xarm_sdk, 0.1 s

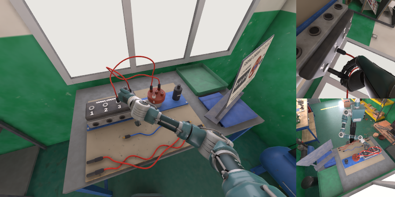R 626 106 199, 94 -13 -32, 14 99 -1, 13, tips 15 32 124, 24 59 125, 6 60 125, -10 43 56, -22 42 51. Base. Camera 133 -2 681, 67 0 -74, -1 -100 0
arm.set_servo_cartesian([626.2, 106.4, 198.6, -178.5, 71.4, 173.4])
arm.set_gripper_position(114)
arm.move_thumb(14.8, 31.6, 124.3)
arm.move_index(23.7, 59.3, 125.5)
arm.move_middle(6.0, 59.7, 125.0)
arm.move_ring(-10.0, 42.9, 56.1)
arm.move_little(-21.9, 41.8, 50.8)
base.move(0.0, 0.0, 0.0)

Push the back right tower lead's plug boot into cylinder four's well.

arm.set_servo_cartesian([626.7, 106.4, 198.5, -178.5, 71.3, 173.3])
arm.set_gripper_position(0)
arm.move_thumb(19.8, 58.9, 113.9)
arm.move_index(21.1, 44.7, 119.7)
arm.move_middle(5.6, 47.7, 119.4)
arm.move_ring(-10.1, 43.1, 56.0)
arm.move_little(-21.2, 41.0, 51.4)
base.move(-0.2, -0.1, 0.0)
